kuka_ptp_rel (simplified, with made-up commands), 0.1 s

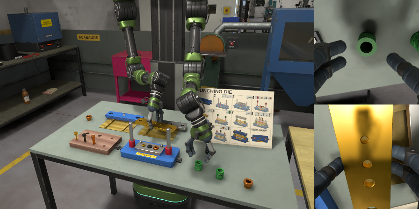R joints -45 11 92 -33 -80 -124, 471 88 950, 0 0 -100, -98 19 0, 54, tips 0 -35 145, 12 36 147, -12 36 147. L joints 7 34 57 -34 -73 -115, 688 356 949, -1 -3 -100, 38 92 -3, 51, tips 0 35 145, 12 -34 146, -12 -34 147. Torso joints 754. Base. Camera 1504 453 1540, -87 -29 -40, -31 95 -2

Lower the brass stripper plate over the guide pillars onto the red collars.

R: PTP_REL {A1 0.73, A2 1.77, A3 1.03, A4 0.74, A5 -1.58, A6 -2.78}
R: GRIP(39.1)
L: GRIP(52.0)
